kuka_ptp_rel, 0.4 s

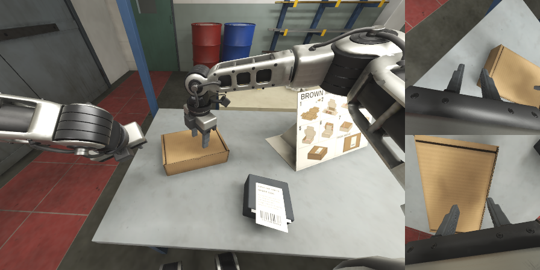R joints 101 20 -107 91 -81 76 -48, 457 -49 136, 2 0 -100, -89 -46 -2, 55. L joints 113 43 -118 134 -119 75 -62, 416 162 165, 53 8 -84, 34 -93 13, 32. Torso joints 402. Base. Head -8 44. Camera 122 -11 479, 71 -10 -69, -14 -99 0

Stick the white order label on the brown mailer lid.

R: PTP_REL {A1 -0.58, A2 -2.75, A3 4.22, A4 -10.61, A5 1.96, A6 5.38, A7 -36.97}
R: GRIP(41.1)
